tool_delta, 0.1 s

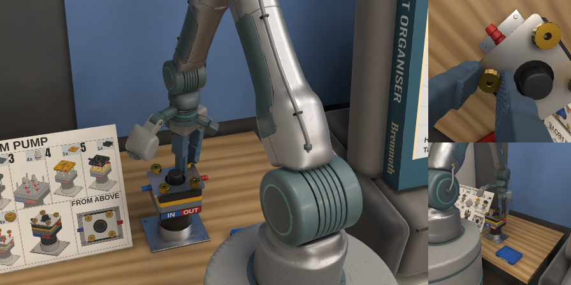R -32 903 1144, 0 100 0, -63 0 -78, 23. Base. Camera 1086, 3 59 81, 100 -5 0

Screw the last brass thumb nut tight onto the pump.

R496499499500500549489 B500500500
